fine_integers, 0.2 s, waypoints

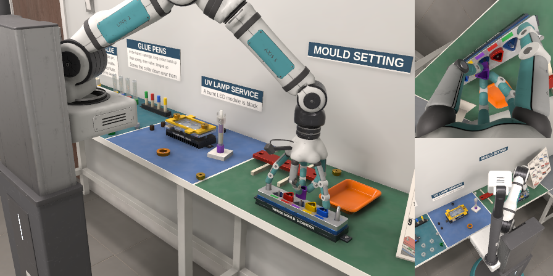R 403 -508 94, 0 0 -100, 100 0 0, 16, tips 0 -15 145, 89 -29 145, 9 13 146, -11 13 146, -89 -29 145. Base. Camera -470 -1050 633, 64 67 -37, 72 -69 1
40274,-50807,9411,22152,22220,-5,1649,0,-1549,14525,8942,-2924,14508,911,1336,14637,-1058,1341,14614,-8942,-2887,14543,0,0,0

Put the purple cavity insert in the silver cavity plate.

40336,-50691,9387,22148,22223,-7,178,0,-452,13924,8907,-2922,14522,-264,494,13914,52,424,13895,-8937,-2876,14550,1,-2,1
